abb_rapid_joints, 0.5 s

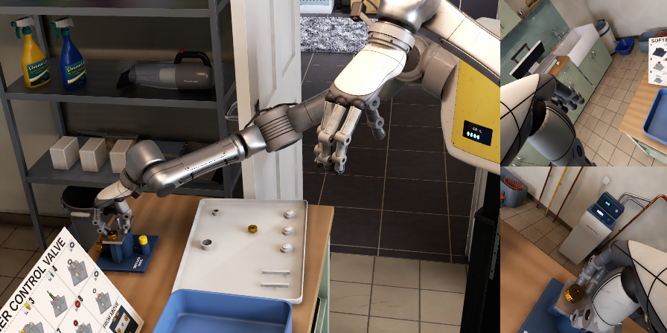R joints 24 52 -9 57 25 -59 49, 621 -762 106, 0 0 -100, 59 -81 0, 30, tips 15 27 134, 26 75 135, 7 72 134, -11 44 71. L joints 99 37 -50 98 70 -108 75, 651 5 627, 0 0 -100, -100 0 0, 104, tips 9 10 133, 25 -112 135, 7 -113 135, -11 -113 131. Torso joints 858. Base. Camera 1355 527 1096, -60 -63 -50, -70 71 -5
T_ROB_R: MoveAbsJ [24.4,51.6,-8.5,56.9,25.1,-59.0,48.6], vmax, fine, tool0;
T_ROB_R: g_MoveTo 30.4;
T_ROB_R: Set_thumb [14.7,26.8,134.0];
T_ROB_R: Set_index [25.6,74.9,135.4];
T_ROB_R: Set_middle [6.6,71.9,134.3];
T_ROB_R: Set_ring [-10.6,43.8,71.1];
T_ROB_L: MoveAbsJ [99.3,36.5,-50.2,98.2,69.8,-107.6,75.0], vmax, fine, tool0;
T_ROB_L: g_MoveTo 103.7;
T_ROB_L: Set_thumb [8.8,9.9,133.1];
T_ROB_L: Set_index [24.9,-112.5,134.8];
T_ROB_L: Set_middle [6.5,-112.6,135.3];
T_ROB_L: Set_ring [-11.3,-113.2,131.3];
Set_torso [858.0];
Set_base [0.0,0.0,0.0];

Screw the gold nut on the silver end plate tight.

T_ROB_R: MoveAbsJ [25.0,56.1,-10.2,54.0,50.8,-48.8,9.8], vmax, fine, tool0;
T_ROB_R: g_MoveTo 31.2;
T_ROB_R: Set_thumb [15.1,27.6,133.6];
T_ROB_R: Set_index [25.1,74.3,135.2];
T_ROB_R: Set_middle [6.5,74.6,135.3];
T_ROB_R: Set_ring [-10.6,43.7,71.2];
T_ROB_L: MoveAbsJ [99.3,36.5,-50.2,98.1,69.8,-107.6,75.0], vmax, fine, tool0;
Set_base [-0.1,0.0,0.0];
